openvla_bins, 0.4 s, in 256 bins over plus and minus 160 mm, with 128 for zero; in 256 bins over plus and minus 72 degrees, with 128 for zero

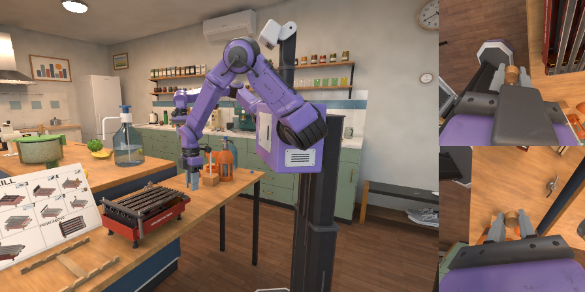R -205 -51 1251, 1 98 20, -100 0 8, 30. L -106 155 880, 1 98 19, -57 -15 80, 30. Base. Camera 540, -1 -98 -20

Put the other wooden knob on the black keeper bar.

128 128 128 128 128 128 55 128 128 129 128 128 128 0 128 128 136
